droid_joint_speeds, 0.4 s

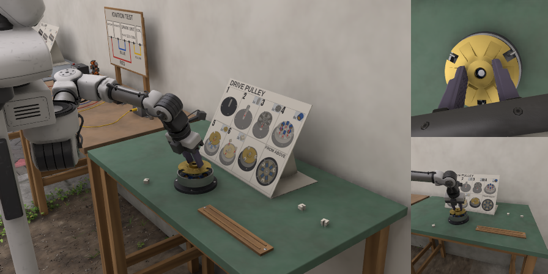R joints -76 101 88 136 -74 -79 99, 659 77 80, 40 14 -91, 31 -95 -1, 35. Torso joints 627. Base. Camera 104 -1110 676, 42 83 -37, 89 -46 -4

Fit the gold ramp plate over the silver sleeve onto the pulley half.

[0.01, -0.06, 0.11, 0.02, 0.13, 0.03, -0.04, 0.79, 0.000, 0.000, 0.000, 0.000]
